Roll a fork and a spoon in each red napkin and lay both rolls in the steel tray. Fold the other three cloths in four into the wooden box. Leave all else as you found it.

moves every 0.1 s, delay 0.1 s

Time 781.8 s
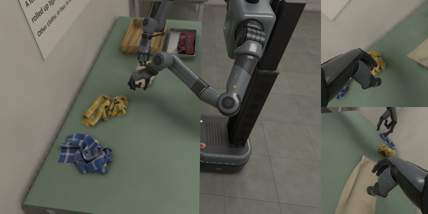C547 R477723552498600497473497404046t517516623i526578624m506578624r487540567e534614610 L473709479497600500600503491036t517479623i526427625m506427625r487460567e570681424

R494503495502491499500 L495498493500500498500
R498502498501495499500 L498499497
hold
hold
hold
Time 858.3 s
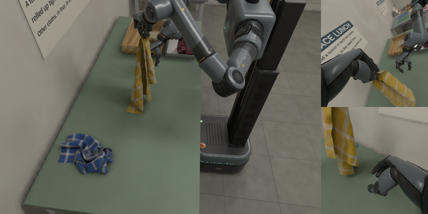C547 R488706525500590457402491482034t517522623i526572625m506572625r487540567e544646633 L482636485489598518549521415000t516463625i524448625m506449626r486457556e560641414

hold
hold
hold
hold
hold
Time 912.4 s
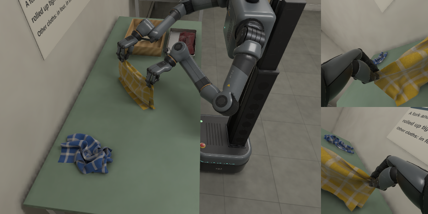C547 R448700528467591475427459445000t517535625i524551625m506550626r486543556e542664619 L488701477467591475572542555000t516465624i524450625m506449625r486457556e569684427

R517519512 L516518512499500501500
R516519512499500501500 L516518512
R516518512e517514512 L516519512499500501500e505507504
R516518512499500501500e518513512 L516519512e504506504
R516519512499500501500e519514510 L516518512499500501500
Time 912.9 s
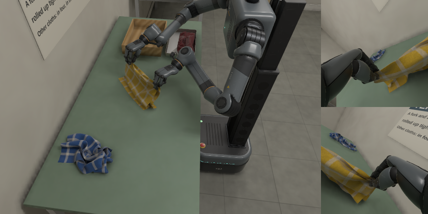C547 R458711535465590473429455446000t517535625i524551625m506550626r486543556e553674627 L497712484465590473571545554000t515465624i524450625m506449625r486457556e573689430

R516519513499500501500e520515509 L516518512499500501500
R516518513499500502500e521515508 L517518512499500501500e512513510
R516518512 L517518512499500501500e518517513
R517518512499500501500 L517518512499500502500e520517514
R517518513498500502500 L516518512499500502500e521516515
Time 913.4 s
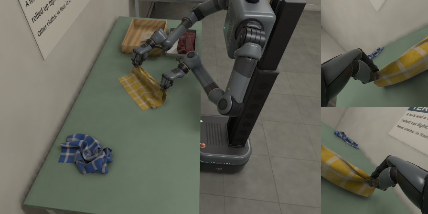C547 R467721542462588472430453447000t517535625i524551625m506550626r486543556e564682632 L506721490462588471570548553000t515465624i524450625m506449625r486457556e580696436

R517518513498500503500 L517518513498500502500e522515515
R517518513498500503500 L517518513498500503500e522514515
R517517512498500502500 L517517512498500503500e522512515
R516516512498500502500 L516516512499500502500e522511515
R514514511499500502500 L515513511499500502500e522509515
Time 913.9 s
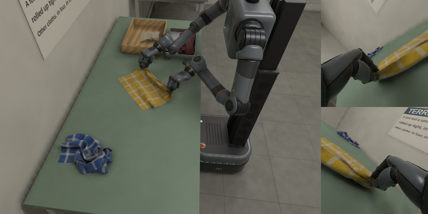C547 R476730549458585468432448448000t517535625i524551625m506550626r486543556e579690633 L515730497458585468568552552000t515465624i524450625m506449625r486457556e592703445

R513512511499500502500 L513511510499500502500e521508514
R512508509498500502500 L512509509499500502500e520506513
R512507508 L512507508e520505513
R509505507499500501500 L510505506499500501500e517503511
R506504505 L506504505e512502508
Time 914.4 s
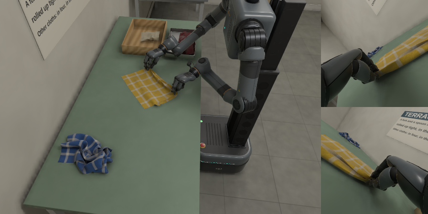C547 R482735553456583466434445450000t517535625i524551625m506550626r486543556e588694633 L521734502456583467566555551000t515465624i524450625m506449625r486457556e601706451

R503502502 L503502503
hold
R500501500
hold
R500500500 L500500500
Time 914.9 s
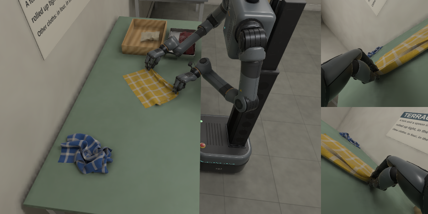C547 R483736554456583466434444450000t517535625i524551625m506550626r486543556e591694633 L522735503456583466566556550000t515465624i524450625m506449625r486457556e604707453

R499498499 L499499499
R496494497 L496494497
R492488494501500499500 L492488494501500499500
R487480490502500498500 L487481490502500498500
R484475488503500497500 L484476488502500497500
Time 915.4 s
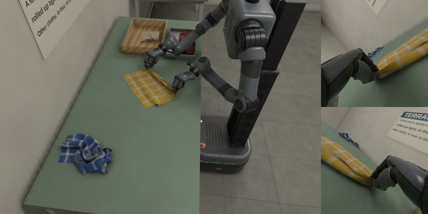C547 R480730552457584467433446449000t517535625i524551625m506550626r486543556e585691635 L519730500457584467567554551000t515465624i524450625m506449625r486457556e603706452

R483474487503500496500 L483474487502500497500
R482473487502500497500 L482473487502500497500
R482473487502500497500 L482473487502500497500
R483473487503500497500 L483473487502500497500e487499497
R483474486502500498500 L483475486502500498500e485499496
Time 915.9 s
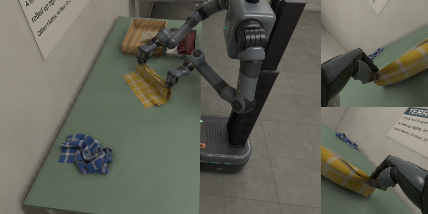C547 R470716545462588471430453447000t517535625i524551625m506550626r486543556e566679636 L510716493463588471570547553000t515465624i524450625m506449625r486457556e598706450

R482475485501500498500 L481475486501500499500e485499497
R481476485501500498500 L481475486501500499500
R481475486501500499500 L481475486501500499500
R481476486501500499500 L482476486
R481475486501500499500 L482476486501500499500
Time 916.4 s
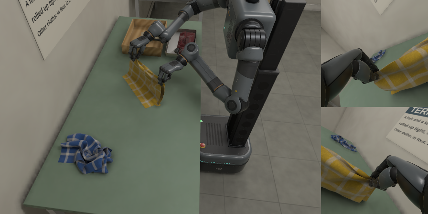C547 R460704537465590473428456446000t517535625i524551625m506550626r486543556e553669631 L499703485465590473571545554000t515465624i524450625m506449625r486457556e589705450

R482475485501500499500 L481476486
R482476485501500499500 L481476486501500499500
R481476486501500499500 L481476486501500499500e478495500
R481477486501500498500 L482478486501500499500e478494499
R482482486 L482482486
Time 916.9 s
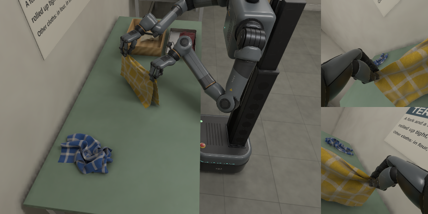C547 R450691529467591475427459445000t517535625i524551625m506550626r486543556e541658623 L489691478467591475573541555000t515465624i524450625m506449625r486457556e579704450

R483486486 L482486486
R483490487 L483490486500500500500
R483492487 L483493487
R483494487e489489481 L483494488
R483495487e490489481 L483495488
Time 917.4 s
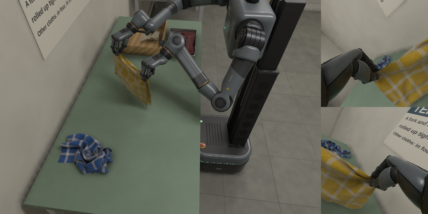C547 R440686522468591475427459445000t517535625i524551625m506550626r486543556e535653613 L479686470468591475573541555000t515465624i524450625m506449625r486457556e572701449

R484497488e492494481 L485497488
R486499489500500501500 L486498489499500501500
R487501491 L487500489
R488502492499500502500 L488503491499500502500
R489503491 L488504491499500502500
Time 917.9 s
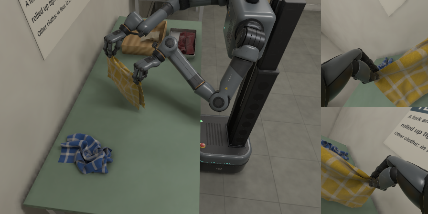C547 R432686516467591475428458445000t517535625i524551625m506550626r486543556e531651603 L471686464467591474572542555000t515465624i524450625m506449625r486457556e569700448

R489504491499500502500 L489503491
R491503493 L491502493499500501500
R494502496 L494502496
R497500498
L500499500500500501500
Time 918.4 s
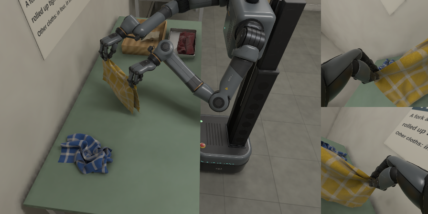C547 R428687513465590474428457445000t517535625i524551625m506550626r486543556e530651597 L467687461466590473572544554000t515465624i524450625m506449625r486457556e569699447

hold
hold
hold
hold
hold
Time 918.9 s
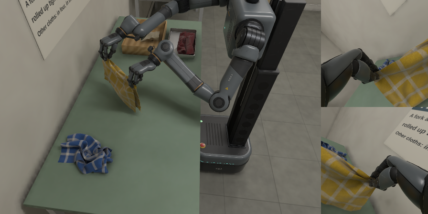C547 R428687513465590474428456445000t517535625i524551625m506550626r486543556e530651597 L467687461465590473571544554000t515465624i524450625m506449625r486457556e569699447

hold
hold
L500500500
hold
hold
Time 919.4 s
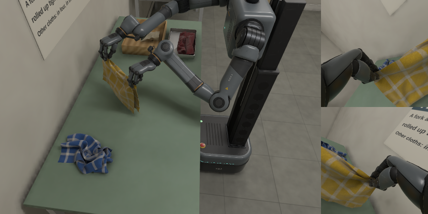C547 R428687513465590474428456445000t517535625i524551625m506550626r486543556e530651597 L467687461465590473571544554000t515465624i524450625m506449625r486457556e569699447

hold
hold
hold
hold
hold
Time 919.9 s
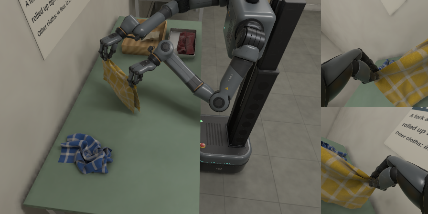C547 R428687513465590474428456445000t517535625i524551625m506550626r486543556e530651597 L467687461465590473571544554000t515465624i524450625m506449625r486457556e569699447

hold
hold
R502503502 L502503501
R504506503 L504506503
R506509505 L506510505
R508512506 L508512506e509502498
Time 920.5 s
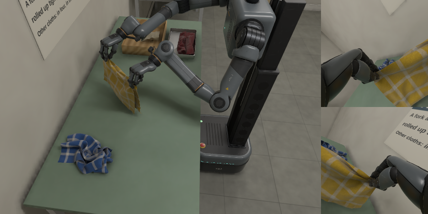C547 R429689513465590474429456445000t517535625i524551625m506550626r486543556e531653599 L468689462465590473571544554000t515465624i524450625m506449625r486457556e571700447

R509514507 L510513507
R510513507 L510513507
R512511510 L512512509
R515509512 L515509512
R519508514 L519508514
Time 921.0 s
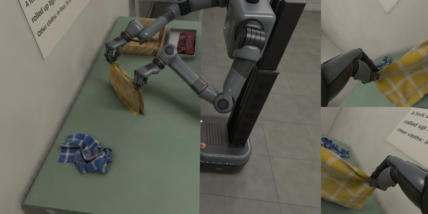C547 R434695517465590474428456445000t517535625i524551625m506550626r486543556e534658604 L473695465465590473571544554000t515465624i524450625m506449625r486457556e576701447

R520507515 L520507515
R520506515 L520507515
R520506515 L520507515
R520507515 L520507515e511503501
R519509515 L520508515e510502501
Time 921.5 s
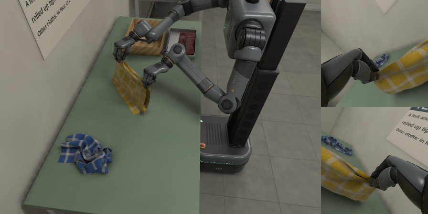C547 R444699525465590474429456445000t517535625i524551625m506550626r486543556e540665616 L484699474465590473571545554000t515465624i524450625m506449625r486457556e583704449

R518511514499500500500 L518511514
R517514512 L517514513
R516516512500500501500 L516516512
R516517512500500501500 L516517511499500500500
R516517512 L516517511499500501500
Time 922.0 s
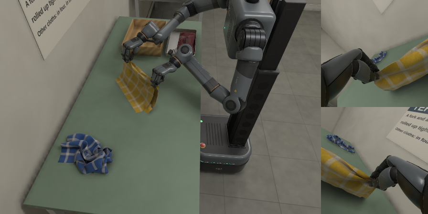C547 R454705533464589473429455446000t517535625i524551625m506550626r486543556e549671625 L493705481465590473571544554000t515465624i524450625m506449625r486457556e589706450

R516517511499500501500 L516517512
R515518512 L516517512
R516518512 L516518512499500501500
R515517512499500501500 L515518512
R516517512 L515518511e509499499
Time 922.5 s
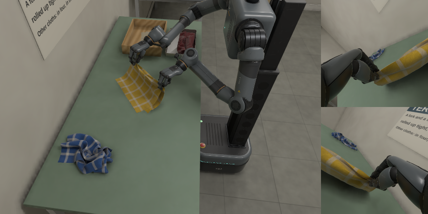C547 R463715539463589472429454446000t517535625i524551625m506550626r486543556e559678630 L502714488463588472570547554000t515465624i524450625m506449625r486457556e597706451

R516518512499500501500 L516518511499500501500e508499499
R515518512498500502500 L516518511498500502500
R516519511498500502500 L515517512499500502500
R516518511499500502500 L515517512499500502500
R515518511499500502500 L516518512498500502500
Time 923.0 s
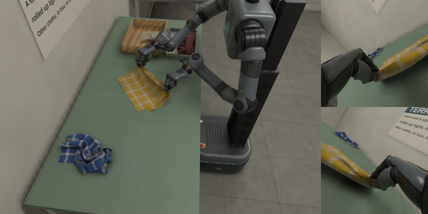C547 R471724546460587470431450448000t517535625i524551625m506550626r486543556e572686633 L510724494460587470569550553000t515465624i524450625m506449625r486457556e602706451

R515517512498500502500 L515517511
R514515511498500502500 L514515510499500501500
R513513510499500502500 L513513510499500502500
R512510509499500502500 L512510509499500502500
R511508508499500502500 L511508508499501501500
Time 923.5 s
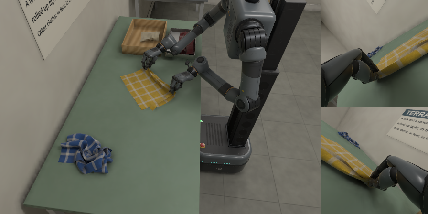C547 R480733552457584468433446449000t517535625i524551625m506550626r486543556e587693633 L519733500457584467567554551000t515465624i524450625m506449625r486457556e606707454

R508506506 L509507506499500501500
R506505504499500501500 L506505504499500501500
R503503502 L503502502
hold
L500500500
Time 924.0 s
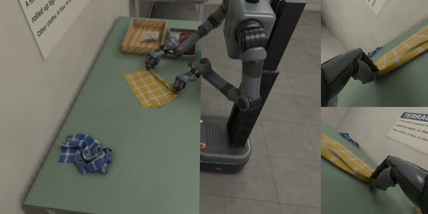C547 R483736554455583466434444450000t517535625i524551625m506550626r486543556e591695633 L522735503455583466566556550000t515465624i524450625m506449625r486457556e607707455

hold
Lt503481494m500507496
L500498500501500499500t502490497i500500499m500499499r500501502
L501497500502500497500t501507499i501484502m500484500r500501505
L501496500503500496500t501519499i502476501m500478500r500503507
L501496501503500496500t501522500i502475499m500482500r500501506
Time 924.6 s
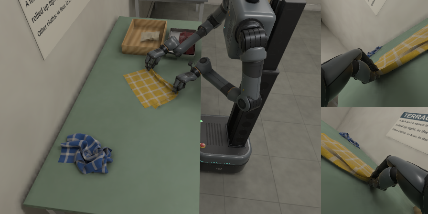C547 R483735554455583466434444450000t517535625i524551625m506550626r486543556e591695633 L523735503458585468568553551009t516466624i524442626m506440625r487458560e608707455

L502496501503500497500t500514500i501485498m500486500r500501505
L502496500503500497500r500500504
L501496500502500496500m500496500
L501496500502500496500e499501500
L502496500503500496500e499500500
